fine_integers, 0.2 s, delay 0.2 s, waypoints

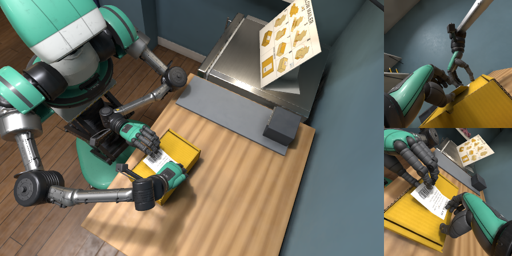R 583 -94 948, 0 1 -100, 0 100 1, 40, tips 16 21 124, 21 77 125, 4 75 125, -13 75 122, -28 77 109. L 483 -65 968, 88 5 -47, -47 5 -88, 22, tips 16 -27 125, 21 -64 125, 4 -64 125, -12 -64 121, -27 -66 109. Base. Camera 742 -258 1724, -24 42 -87, 80 59 6
58338,-9440,94768,-56,31404,181,4025,1570,2069,12384,2112,7688,12547,428,7501,12518,-1251,7465,12200,-2781,7659,10926,48273,-6509,96800,-15259,15533,-8642,2198,1564,-2691,12473,2068,-6415,12514,387,-6363,12531,-1222,-6425,12118,-2745,-6650,10930,0,0,0

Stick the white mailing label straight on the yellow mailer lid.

58480,-9626,93926,9,31394,-48,2872,1572,3138,12233,2079,7055,12440,375,7251,12444,-1254,7529,12197,-2773,7723,10927,49386,-1066,100615,-15300,15519,-8628,3319,1429,-2219,12438,2069,-7075,12513,385,-7073,12532,-1223,-7135,12119,-2744,-7307,10930,-35,-43,1
